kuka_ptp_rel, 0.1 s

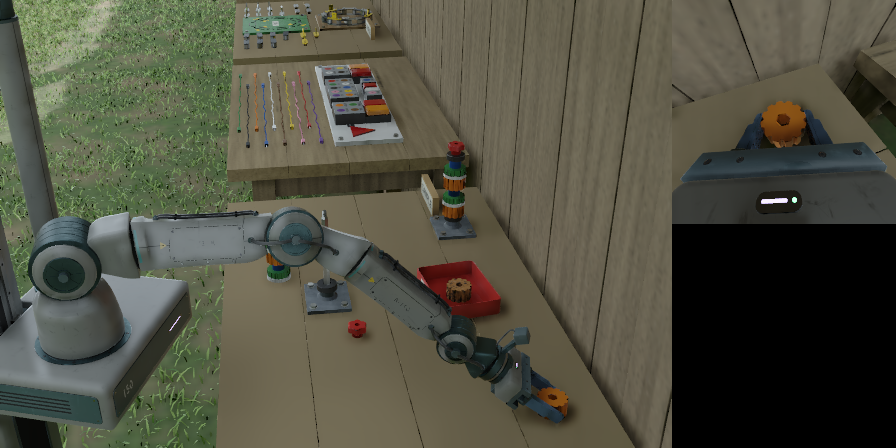R joints -24 85 -21 50 27 -6 2, 885 185 16, 82 4 -56, 4 -100 -1, 55. Torso joints 592. Base. Camera 787 -1048 1006, -21 86 -46, 97 23 -3

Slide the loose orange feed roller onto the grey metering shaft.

PTP_REL {A1 0.01, A2 -0.95, A3 0.35, A4 0.92, A5 -0.35, A6 -0.06, A7 -0.13}
GRIP(44.8)
